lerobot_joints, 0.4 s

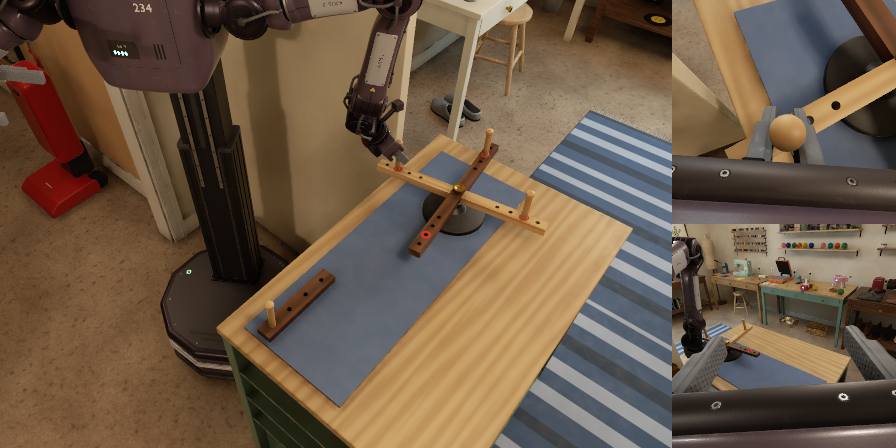R joints 44 44 -13 113 -65 36 -115, 444 -55 591, -3 100 -7, 100 3 5, 110. L joints 1 105 -98 118 -14 -48 38, -41 571 116, -27 56 -79, 87 49 5, 15. Torso joints 912. Base. Camera 1090 529 1087, -66 -8 -74, -12 99 0
{"right_j1.pos": 43.6, "right_j2.pos": 44.2, "right_j3.pos": -12.7, "right_j4.pos": 112.9, "right_j5.pos": -64.6, "right_j6.pos": 35.8, "right_j7.pos": -115.1, "right_grip.pos": 100, "left_j1.pos": 1.4, "left_j2.pos": 104.6, "left_j3.pos": -97.9, "left_j4.pos": 118.2, "left_j5.pos": -13.8, "left_j6.pos": -47.6, "left_j7.pos": 37.7, "left_grip.pos": 13, "t1.pos": 912.3, "forward.pos": 0.0, "left.pos": 0.0, "turn_left.pos": 0.0}

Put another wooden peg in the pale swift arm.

{"right_j1.pos": 43.7, "right_j2.pos": 44.1, "right_j3.pos": -12.8, "right_j4.pos": 112.9, "right_j5.pos": -64.6, "right_j6.pos": 35.7, "right_j7.pos": -115.0, "right_grip.pos": 100, "left_j1.pos": 1.6, "left_j2.pos": 102.6, "left_j3.pos": -97.8, "left_j4.pos": 116.5, "left_j5.pos": -14.4, "left_j6.pos": -47.8, "left_j7.pos": 38.4, "left_grip.pos": 0, "t1.pos": 912.0, "forward.pos": -0.1, "left.pos": 0.0, "turn_left.pos": 0.0}
